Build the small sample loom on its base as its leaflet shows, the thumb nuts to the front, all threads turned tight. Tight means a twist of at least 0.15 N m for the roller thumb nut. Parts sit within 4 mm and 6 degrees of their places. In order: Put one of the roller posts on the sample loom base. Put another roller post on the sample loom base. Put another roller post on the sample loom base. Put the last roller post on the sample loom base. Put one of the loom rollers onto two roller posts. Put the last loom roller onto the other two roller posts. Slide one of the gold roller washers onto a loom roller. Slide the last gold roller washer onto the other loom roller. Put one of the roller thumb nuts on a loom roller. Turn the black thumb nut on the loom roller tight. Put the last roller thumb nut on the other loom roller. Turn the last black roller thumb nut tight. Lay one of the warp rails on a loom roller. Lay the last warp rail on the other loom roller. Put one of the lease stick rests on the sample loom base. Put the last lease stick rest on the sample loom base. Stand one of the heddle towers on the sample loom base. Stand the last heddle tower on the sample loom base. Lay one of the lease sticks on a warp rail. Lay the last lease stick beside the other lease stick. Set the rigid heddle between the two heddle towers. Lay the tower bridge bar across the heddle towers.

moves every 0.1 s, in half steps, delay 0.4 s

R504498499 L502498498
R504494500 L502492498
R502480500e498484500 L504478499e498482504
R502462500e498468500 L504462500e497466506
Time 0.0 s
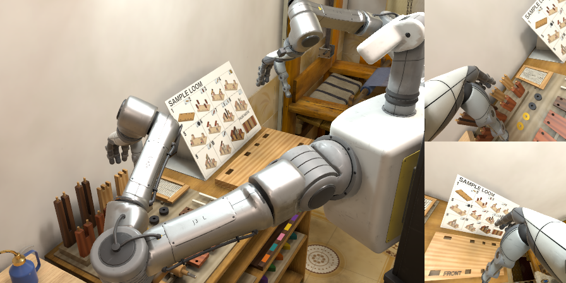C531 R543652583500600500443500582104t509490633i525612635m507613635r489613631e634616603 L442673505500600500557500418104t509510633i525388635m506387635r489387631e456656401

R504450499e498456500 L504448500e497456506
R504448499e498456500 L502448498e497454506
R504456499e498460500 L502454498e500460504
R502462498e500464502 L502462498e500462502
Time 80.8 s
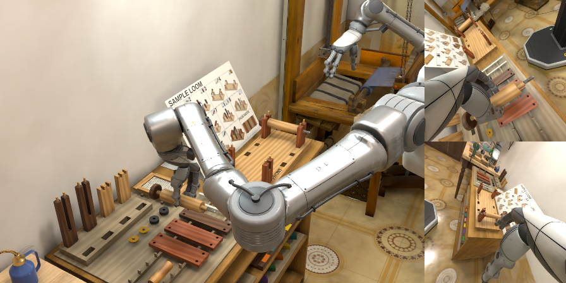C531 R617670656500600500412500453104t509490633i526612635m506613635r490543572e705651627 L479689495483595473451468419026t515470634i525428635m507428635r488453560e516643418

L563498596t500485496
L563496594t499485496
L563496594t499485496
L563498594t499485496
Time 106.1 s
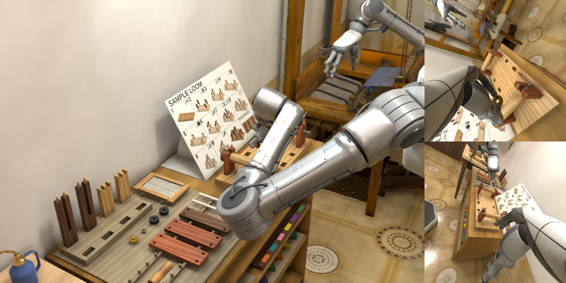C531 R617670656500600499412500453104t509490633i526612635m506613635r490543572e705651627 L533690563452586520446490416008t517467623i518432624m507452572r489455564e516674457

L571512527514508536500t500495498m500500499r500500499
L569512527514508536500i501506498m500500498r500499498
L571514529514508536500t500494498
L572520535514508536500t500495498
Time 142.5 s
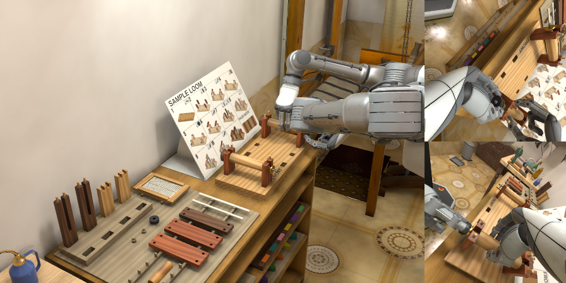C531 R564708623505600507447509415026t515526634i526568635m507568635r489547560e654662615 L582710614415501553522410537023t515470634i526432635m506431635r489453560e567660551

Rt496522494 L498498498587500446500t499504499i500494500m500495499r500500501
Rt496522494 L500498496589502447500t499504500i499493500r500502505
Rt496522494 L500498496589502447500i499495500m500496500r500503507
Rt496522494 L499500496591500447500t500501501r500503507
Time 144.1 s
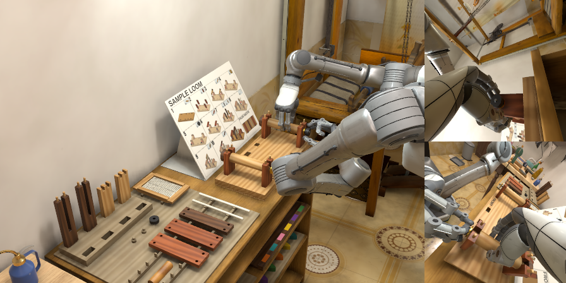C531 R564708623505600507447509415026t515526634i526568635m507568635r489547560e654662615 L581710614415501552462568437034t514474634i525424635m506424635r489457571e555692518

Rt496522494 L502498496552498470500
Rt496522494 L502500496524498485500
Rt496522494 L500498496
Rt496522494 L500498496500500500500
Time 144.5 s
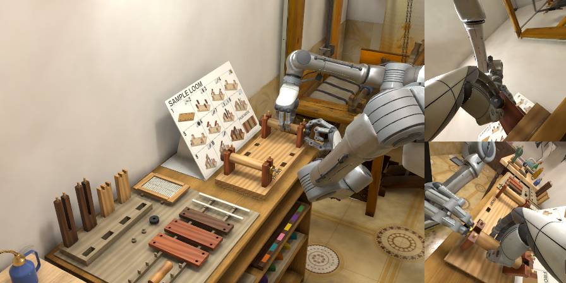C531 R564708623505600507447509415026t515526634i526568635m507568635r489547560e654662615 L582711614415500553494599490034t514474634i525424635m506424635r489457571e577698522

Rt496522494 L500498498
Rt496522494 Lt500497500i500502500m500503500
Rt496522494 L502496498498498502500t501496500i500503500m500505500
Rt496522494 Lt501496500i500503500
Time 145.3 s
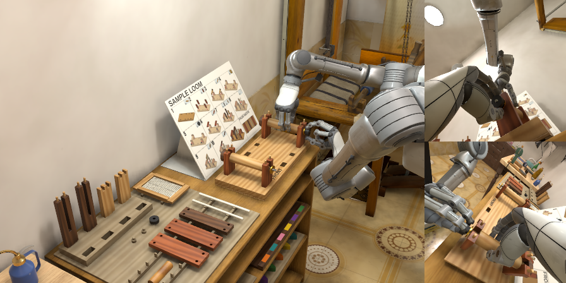C531 R564708623505600507447509415026t515526634i526568635m507568635r489547560e654662615 L582711614414500552500600499027t515471634i525427635m506428635r489457571e582698523

Rt496522494 L500498498463500522500i500504500
Rt496522494 L498498498441500535500t500495499i500501500m500504499
Rt496522494 L498500498424502547500t501486496i499505498m499508497r500500497
Rt496522494 L498500498415502552500t502478494i499508497m499511496
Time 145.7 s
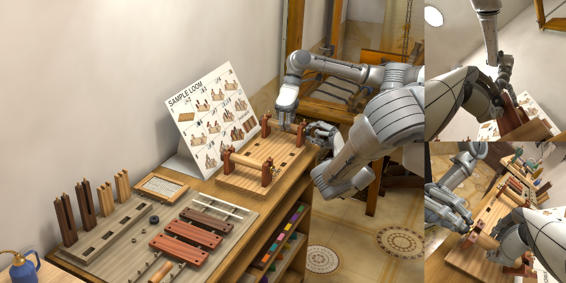C531 R564708623505600507448509415026t515526634i526568635m507568635r489547560e654662615 L582710614414500552497600495024t515470634i525429635m507431636r489457571e580698522

Rt496522494 L499498496413502554500t502479493i499510497m500511495r500500497
Rt496522494 L500498498412502556500t501480494r500500497
Rt496522494 L500498498410502555500t501481494r500500497e435466490
Rt496522494 L500498498411502553500t501481494i498510497m499511496r500500497
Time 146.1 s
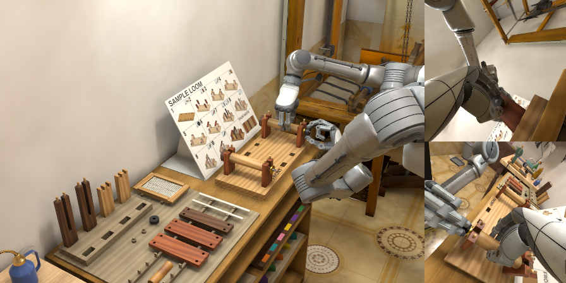C531 R564708623505600507448509415026t515526634i526568635m507568635r489547560e654662615 L582711613414501551473584454022t515468634i525429635m506432636r489457570e567697518

Rt496522494 L500498498413502554500t501481494r500499497e464464518
Rt496522494 L500496498413502554500t501480494r500499497
Rt496522494 L500496498411500553500t501481494r500499497e494458550
Rt496521494 L500496498411498553500t501481494r500499497
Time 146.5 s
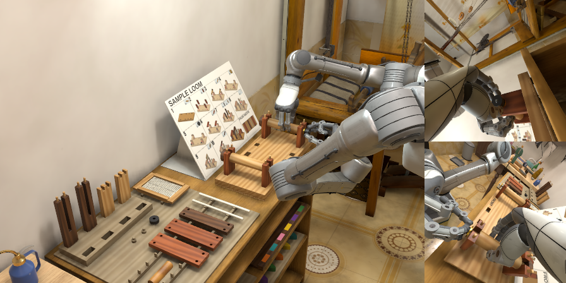C531 R564708623505600507447509415026t515526634i526568635m507568635r489547560e654662615 L582710613414500552450524417021t516468634i526430635m507432635r489457566e550691514

Rt496521494 L502498498413500554500t501481494e523452571
Rt496521494 L502496500413500554500t501481494r500499499
Rt496521494 L502496500411498553500t500481494r500498499
Rt496521494m499491496 L500496498411496553500t500481494
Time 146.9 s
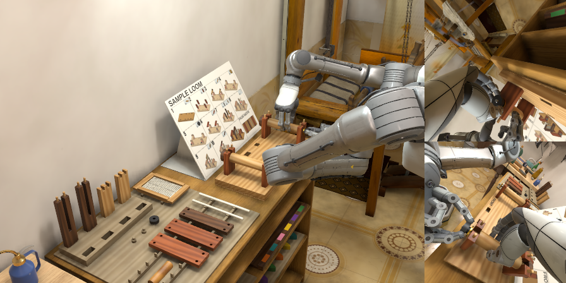C531 R564708623505600507447509415026t515526634i526568635m507568635r489547560e654662615 L582710613415500553457442430020t516467634i525430635m506432635r489455562e546681523

Rt496521494 L500496498411496553500t500481494
Rt496521494 L502496498417496548500t500481494
Rt496521494 L502498500428498543500t500481494e565450560
Rt496521494 L500498498450498530500t500481494e548440554
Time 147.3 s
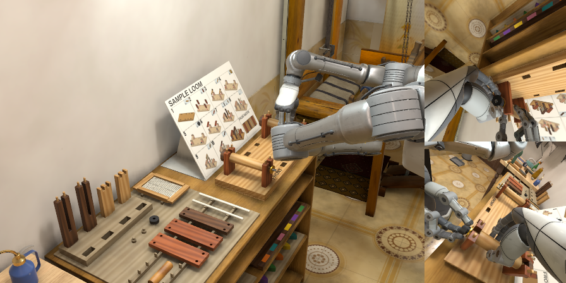C531 R564708623505600507447509415026t515526634i526568635m507568635r489547560e654662615 L582710614416499554490402483020t516468634i525430635m506432635r489453560e555672538

Rt496521494 L500496498478496513500t500481494
Rt496521494 Lt500481493
Rt496521494 L499496496500498500500t499481493
Rt496521494 Lt499481494
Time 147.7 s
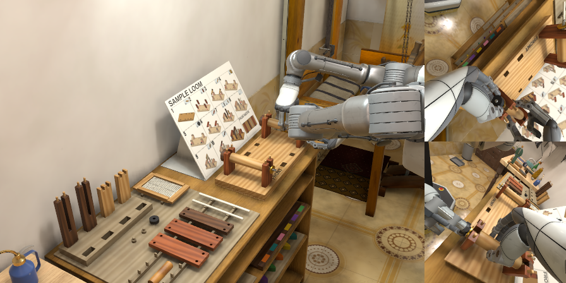C531 R564708623505600507447509415026t515526634i526568635m507568635r489547560e654662615 L582710614416500554520407531020t516468634i525430635m506432635r489453560e565665548

Rt495521494 Lt499481494
Rt495521494 L500498498t499490498i499505499m500505498
Rt495521494 L500498498498500500500t500499500i500500501m500501500
Rt495521494 L500496498513500492500t500501500i500499500m500499500e487484504
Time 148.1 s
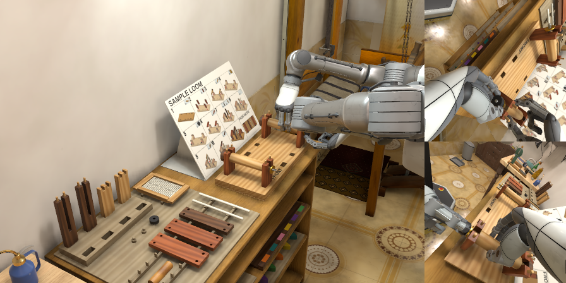C531 R564708623505600507447509415026t515526634i526568635m507568635r489547560e654662615 L582710614415500553522410536020t516468634i525430635m506432635r489453560e568661551

Rt495521494 L500496498539498477500e464478500
Rt495521494 L498498498563498462500t500501499i500499499m500500499
Rt495521494 L498498498579500451500m500500499
Rt495521494 L498498498585500448500t499504499i500496500m500497499
Rt495521494 L499498496589500447500i500497500m500497499
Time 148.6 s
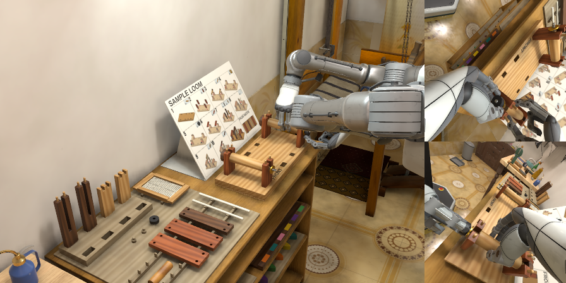C531 R564708623505600507448509415026t515526634i526568635m507568635r489547560e654662615 L582710614415500552515404525024t515470634i525429635m506430636r489453560e565658551

Rt495521494 L500500496589502447500t500502500m500497499e441558424
Rt495521494 L500500496591502447500t500501501m500496500r500502504
Rt495521494 L500500496591502447500r500501505
Rt495521494 L500500498591502449500t500501501m501499501r500501506e480552435
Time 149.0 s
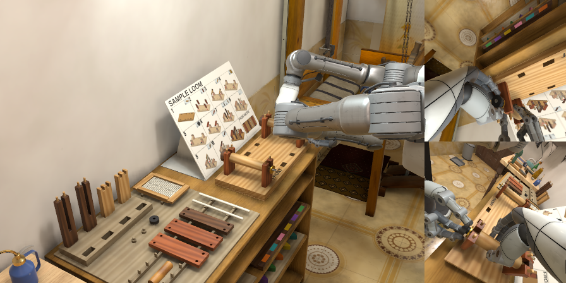C531 R564708623505600507448509415026t515526634i526568635m507568635r489547560e654662615 L582710614414501551479408466030t515473633i525425635m506427635r489453560e550664541

Rt495521494 L500502498591502449500i500499500r500501506
Rt495521494 L500502496591502449500r500501505e509548457
Rt495521494i499489496 L500502496591502449500r500502504
Rt495521494 L502502498591502451500r500501503e542542483
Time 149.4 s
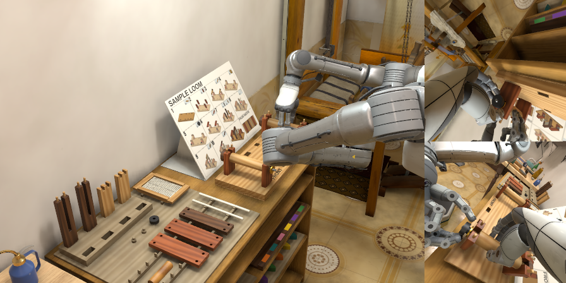C531 R564708623505600507448509415026t515526634i526568635m507568635r489547560e654662615 L582710614414502551453461421034t515474634i525425635m506424635r489454565e543677526

Rt495521494 L502502498591500449500
Rt495522494i498489497 L502500500591500449500e574540505
Rt495522494 L504502499589500449500
Rt495522494 L504500500589500449500
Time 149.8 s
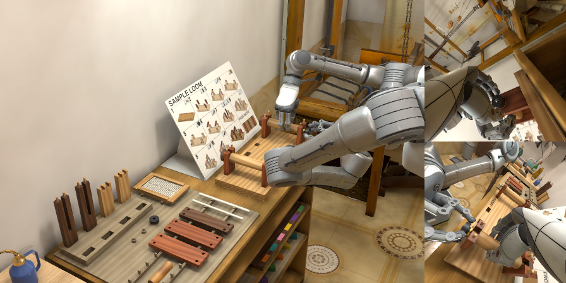C531 R564708623505600507448509415026t515526634i526567635m507568635r489547560e654662615 L582710613414501551452535419034t514474634i525424635m507424636r489456570e548687519

Rt495521494 L504498499585500452500e615534512
Rt495522494 L502498496574500457500
Rt495522494 L502500496550498470500
Rt495522494m500492497 L502500498524498487500
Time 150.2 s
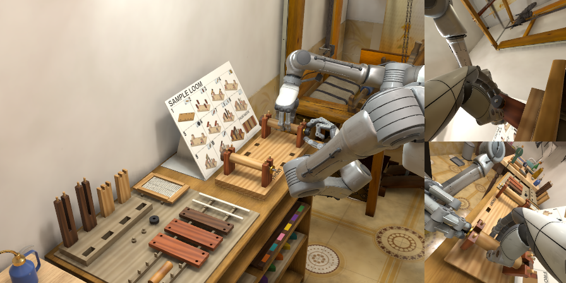C531 R564708623505600507448509415026t515526634i526568635m507568635r489547560e654662615 L582711614415501552478590463034t514474634i525424635m507424636r489456571e566695520

Rt495521494
Rt495521494
Rt495521494
Rt495521494 Lt501497500i500502501m500504500
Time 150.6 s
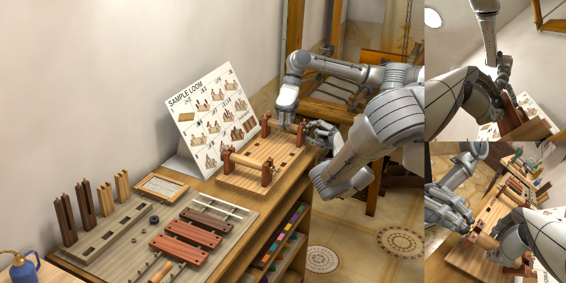C531 R564708623505600507448509415026t515526634i526568635m507568635r489547560e653662615 L582710614415500552499600500034t514474634i525424635m507424636r489456571e582698523

Rt495521494 L500496498498500498500t501495500i500503500m500506499
Rt495521494 Li500504500
Rt495521494 L498498498498500500500t501496500i500505500m500506500
Rt495521494 Lt500501500
Rt495521494 Li500504500m500499500
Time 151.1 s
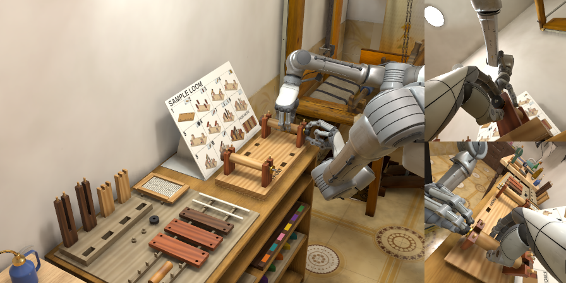C531 R564708623505600507447509415026t515526634i526568635m507568635r489547560e654662615 L582711614414500552500600500032t515473634i525425635m507426636r489456571e582698523

Rt495521494 L500498498487500508500i500505500
Rt495521494 L500500498463500522500i500505500e456504480
Rt495521494 L499500496441500535500t501492499i500503499m500506499r500500499
Rt495521494i498488496 L497498496424502547500t501484496i499507497m499510497r500500497e406498462
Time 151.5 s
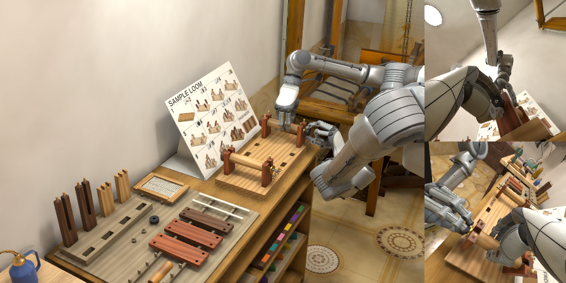C531 R564708623505600507447509415026t515526634i526568635m507568635r489547560e654662615 L582710614414501552500600498025t515471634i525430636m507430636r489456571e582698523

Rt495521494 L497498496415502552500t502478493i498510496m499512496
Rt495521494 L499498496413504554500t502479493i498511496r500500497
Rt495521494 L500498498410504555500t502480494i498512496m500511496r500500497e418472480
Rt495521494 L500496496410504555500t501481494r500500497
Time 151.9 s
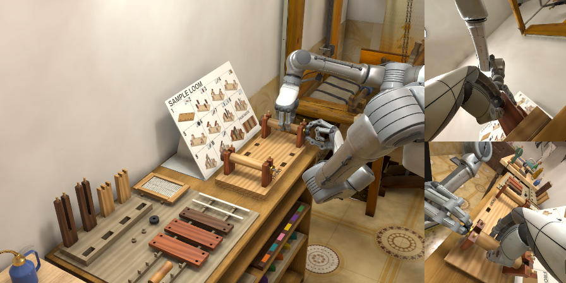C531 R564708623505600507447509415026t515526634i526568636m507568635r489547560e653662615 L582711614414502551487596474025t515471634i526431636m507430635r489456571e573698519

Rt495521494 L500496496411502553500t501481494r500500497e450468500
Rt495521494 L500496498413502554500t501480494r500500497
Rt495521494 L500496498413502554500t501480494r500499497e480464534
Rt495521494 L500496498411502551500t501480494r500499497
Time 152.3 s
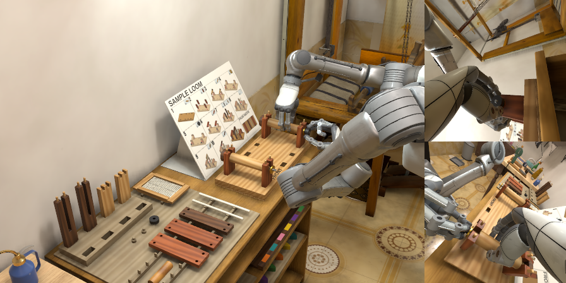C531 R564708623505600507447509415026t515526634i526568635m507568635r489547560e654662615 L582710614414501551454542422021t515469634i525431635m507432635r489456567e551694511

Rt495521494 L502496498411500551500t501481494e506456563
Rt495521494 L502496498411500553500t501481494r500499498
Rt495521494 L502496498411500553500t501481494e528442586
Rt495521494 L502496498411500553500t501481494r499499499
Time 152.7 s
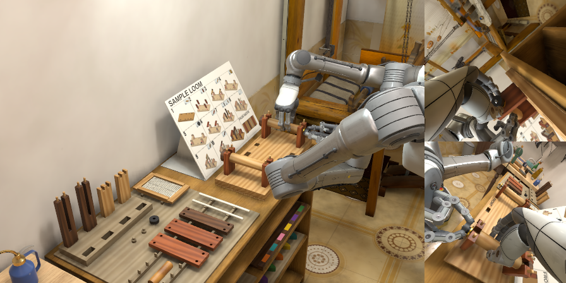C531 R564708623505600507447509415026t515526634i526568635m507568635r489547560e654662615 L582710613415500552451468419021t515468634i526431635m507432635r489456563e546687517

Rt495521494 L502496500411498551500t500481494r499499499
Rt495521494 L502496500411498551500t500481494
Rt495521494 L502496498417498548500t500481494
Rt495521494 L502496498428498543500t500481494e563440564
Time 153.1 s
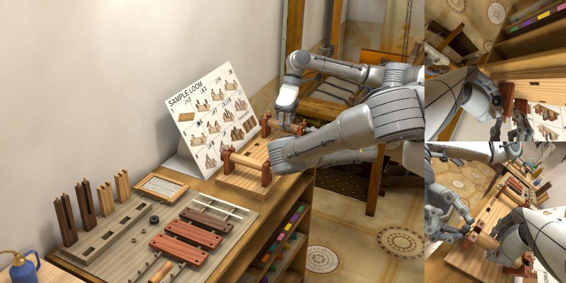C531 R564708623505600507447509415026t515526634i526568635m507568635r489547560e654662615 L582710613415500553471416453021t515468634i526431635m507432635r489455561e549678529

Rt495521494 L500496498450496530500t500481494i499511497e547430558
Rt495521494 L500496498476496515500t500480494
Rt495521494 Lt500480494
Rt495521494 Lt500480494
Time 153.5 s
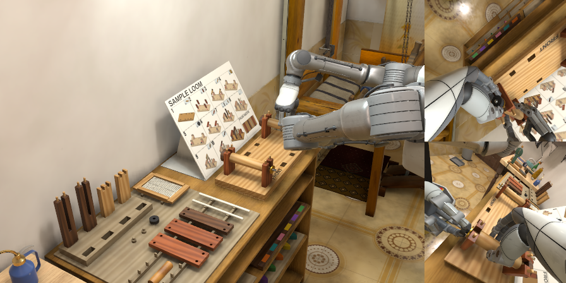C531 R564708623505600507447509415026t515526634i526568635m507568635r489547560e654662615 L582710614416501554512403521021t515469634i526431635m507432635r488454560e565666547

Rt495521494 L498496498t500480494
Rt495521494 Lt500480494
Rt495521494 Lt500490498i499506499m500506498
Rt495521494 L500498498498500500500t500501500i500501500m500501500
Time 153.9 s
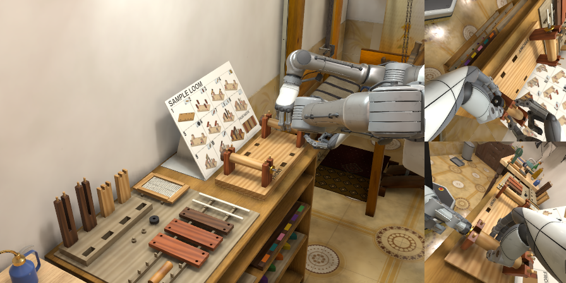C531 R564708623505600507447509415026t515526634i526568635m507568635r489547560e654662615 L582710614415501553522410537021t515469634i526432635m507432635r488454560e568661551

Rt495521494 L500498498513500492500i500499500m500499500e487484504
Rt495521494 L500496498539498477500e462478499
Rt495521494 L498496498563498462500t500500499i500499500m500499500
Rt495521494 L498498498579498451500i500498500
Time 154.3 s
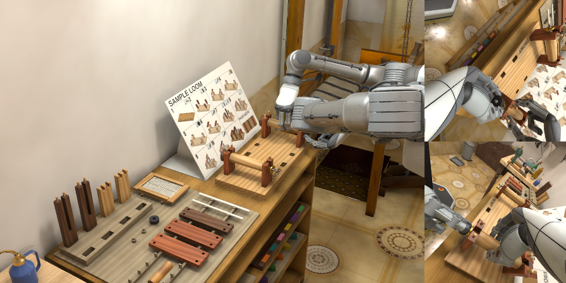C531 R564708623505600507447509415026t515526634i526568635m507568635r489547560e654662615 L582710614415501552522410537022t515469634i526431636m507432635r488454560e568661551

Rt495521494 L498498498585498448500t499505500i500495500m500496499r500500501
Rt495521494 L499498496589500447500i500494500m500494499r500502505
Rt495521494 L500500496591500447500t499504501i499496500m500494499r501503507e441558422
Rt495521494 L500500496589500449500t500501501m500498500r501503507
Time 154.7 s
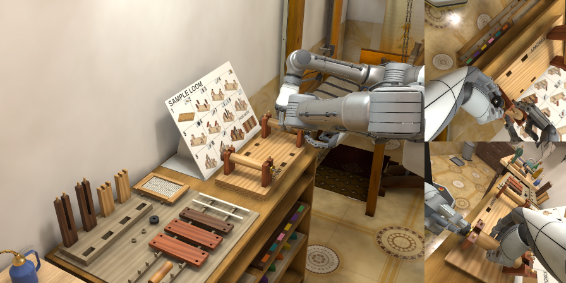C531 R564708623505600507448509415026t515526634i526568635m507568635r489547560e654662615 L582710614414501551502400506025t515471634i526430636m507429636r488454560e557660547

Rt495521494 L500500496589502451500r501501506
Rt495521494 L500500498591502449500t500499500r500500504e480552435
Rt495521494 L500502498591500449500
Rt495521494 L500502498591500451500r500500502e510550455
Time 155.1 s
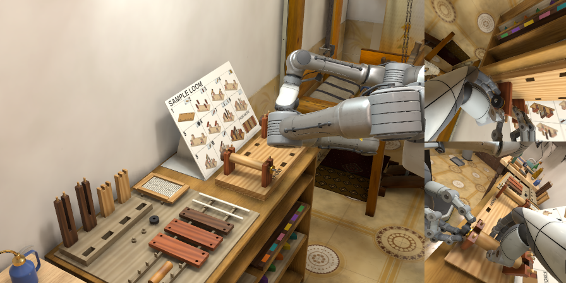C531 R564708623505600507448509415026t515526634i526568635m507568635r489547560e654662615 L582710614414503550466423445036t514475634i526424636m507423635r489456566e546671533

Rt495521494 L500502496591500451500r500500501
Rt495521494 L502502498591502449500e540544483
Rt495521494 L502502498593500449500
Rt495521494 L502500498591500449500e576540505
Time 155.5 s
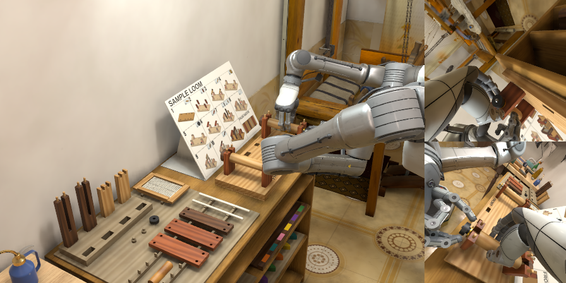C531 R564708623505600507447509415026t515526634i526568635m507568635r489547560e654662615 L582710614414503550450488414034t514474634i525424636m507424635r489457570e544683521

Rt495521494 L502500498591500449500
Rt495521494 L502498500591498449500
Rt495521494 L504500499583498452500e617534515
Rt495521494 L504500499572498459500
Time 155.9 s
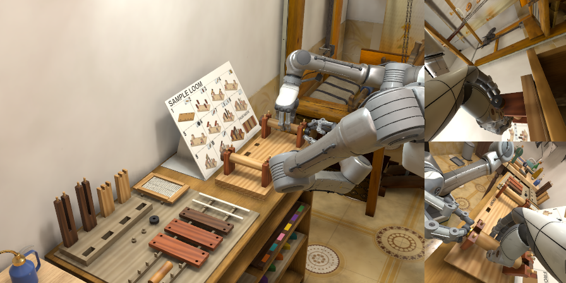C531 R564708623505600507447509415026t515526634i526568635m507568635r489547560e654662615 L582710614414502551461561431034t514474634i525424636m507424635r489457571e556692518

Rt495521495 L502500496550498470500
Rt495521495 L502498496524498487500
Rt495521495 L500498496506498497500
Rt495521494
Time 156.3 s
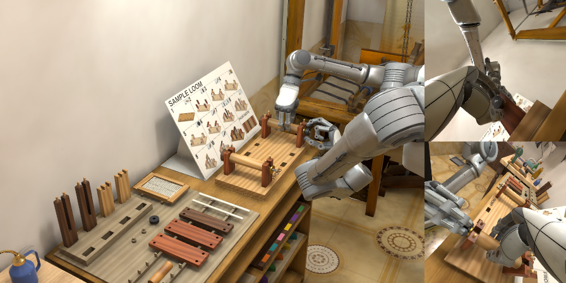C531 R564708623505600507447509415026t515526634i526568635m507568635r489547560e654662615 L582710614415501552491598483034t514474634i525424636m507424635r489457571e577698521

Rt495521494
Rt495521494 Lt501496500i500505500m500503500
Rt495521494 L500500500498500500500t501495500i500507500m500505500
Rt495521494 Lt501495500m500505500
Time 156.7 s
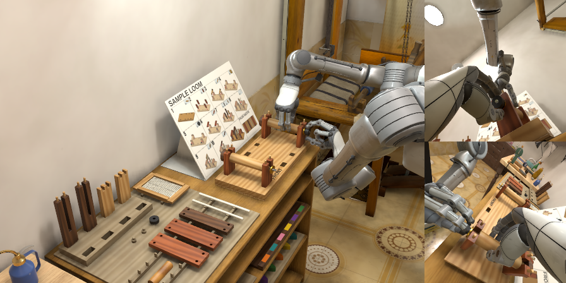C531 R564708623505600507448509415026t514526634i526568635m507568635r489547560e653662615 L582710614414500552500600500034t514474634i525424636m507424635r489457571e582698523

Rt495521494 Lt501496500i500507499m500505500
Rt495521494 Lt501496500i500501499m500501500
Rt495521494 Lt500497499i500504499m500502499
Rt495521494 L498500498487500508500t501489497i499507498m499505498r500500498
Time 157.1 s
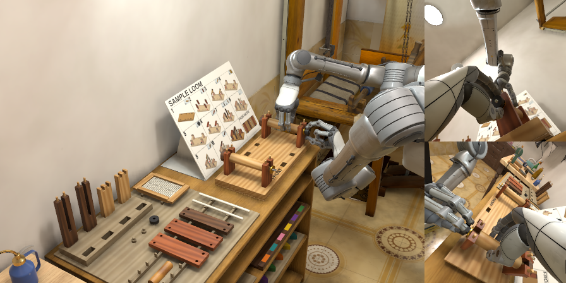C531 R564708623505600507447509415026t515526634i526568635m507568635r489547560e654662615 L582711614414501552501600499026t515470634i526429636m507428635r489457571e583698523

Rt495521494 L498498498463500524500t502482494i498512497m499510496r500500497
Rt495521494 L498498498441500537500t502480494i498512497m499511496r500500497
Rt495521494 L498498498424502545500t502480493i498512496r500500497
Rt495521494 L499498496415502552500t501480493r500500497e392478475
Rt495521494 L499498496411502553500t501480493r500500497
